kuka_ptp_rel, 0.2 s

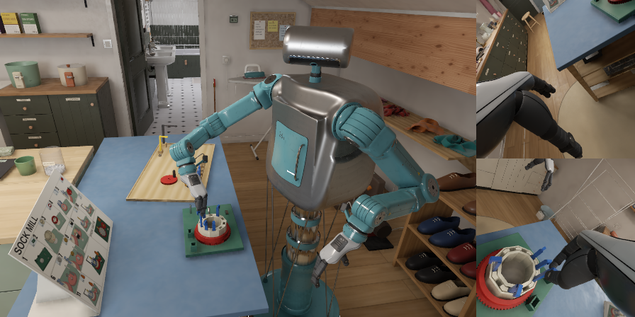R joints 59 21 -64 81 84 -66 -46, 463 -11 133, 0 4 -100, -5 100 4, 0, tips 16 39 124, 16 58 125, 7 45 62. L joints -45 14 34 144 38 -73 -4, 192 365 90, -14 -3 -99, -99 -5 14, 96, tips 15 12 123, 21 -106 124, 4 -106 125. Torso joints 392. Base. Camera 725 846 794, -38 -81 -45, -91 42 1

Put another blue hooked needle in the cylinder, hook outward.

R: PTP_REL {A1 -0.46, A2 -0.20, A3 -0.11, A4 -0.60, A5 -0.17, A6 0.41, A7 -0.61}
